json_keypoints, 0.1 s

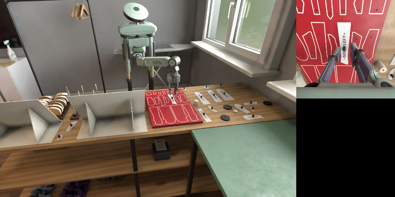R 833 223 73, 0 0 -100, -3 100 0, 28. Base. Camera 1950 -54 666, -87 6 -49, 9 100 -4
{"arm": {"points": [833.4, 223.1, 193.4, 833.9, 199.0, 73.4, 832.3, 247.0, 73.4]}, "base": [0.0, 0.0, 0.000]}

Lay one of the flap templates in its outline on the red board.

{"arm": {"points": [803.5, 247.1, 202.0, 804.2, 222.7, 82.1, 802.2, 271.4, 82.0]}}
